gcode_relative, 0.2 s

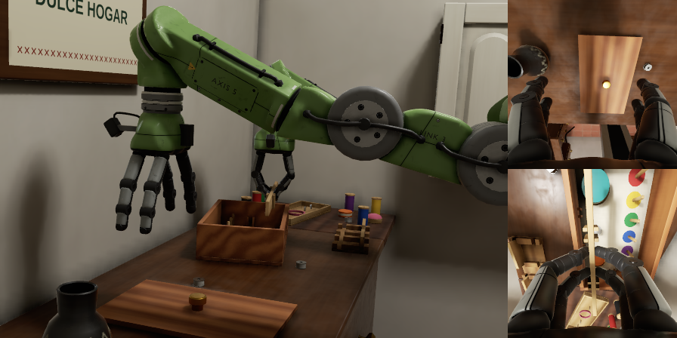R 610 -266 128, -1 0 -100, 98 19 -1, 3, tips 18 -10 146, 18 9 147, -18 10 146, -18 -9 146. L 638 245 170, 0 0 -100, 0 -100 0, 126, tips 18 74 147, 18 -74 147, -18 -74 147, -18 74 147. Base. Camera 249 1006 359, 30 -94 -14, -95 -31 5

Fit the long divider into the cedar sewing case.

T1 G91 G1 X27.6 Y23.5 Z1.9 A-0.1 B-0.1 C0.9 S0.0
T2 G91 G1 X0.0 Y0.3 Z0.0
